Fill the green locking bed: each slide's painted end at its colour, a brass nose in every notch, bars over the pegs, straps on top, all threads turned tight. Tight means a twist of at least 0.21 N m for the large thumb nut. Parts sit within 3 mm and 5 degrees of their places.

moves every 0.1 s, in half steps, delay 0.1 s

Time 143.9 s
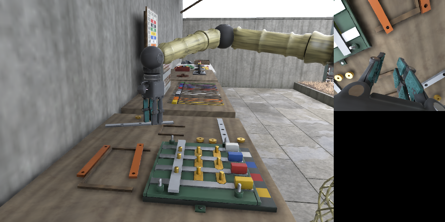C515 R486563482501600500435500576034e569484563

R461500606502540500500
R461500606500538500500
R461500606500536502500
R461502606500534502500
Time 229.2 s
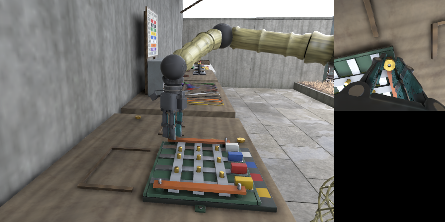C515 R506570457499600500563500577026e566483557

R502500500500524500500
R502500500500512500500
hold
hold
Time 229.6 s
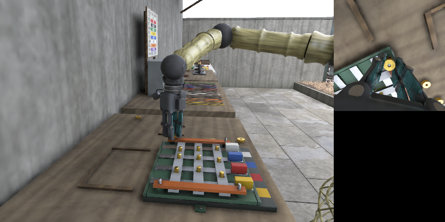C515 R506570457499600500576500565027e566483557

R502500500500528500500
R502500500500548500500
R502500500500538500500
hold
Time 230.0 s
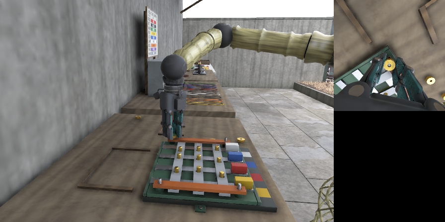C515 R506570457499600500585501552027e566483557

hold
hold
R502500500500506498511
hold
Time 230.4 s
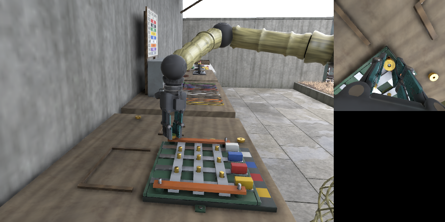C515 R506570457499600500588501547027e566482557

hold
hold
R504488500500498500500
R512472503500494500500
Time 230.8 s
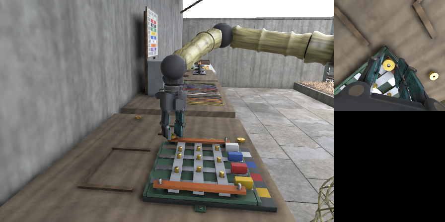C515 R506570457500600500589500545038e566483557

R531466510500476502500
R552478520500448502500e523496538
R562490525502430500500e526506544
R560496523502424498500
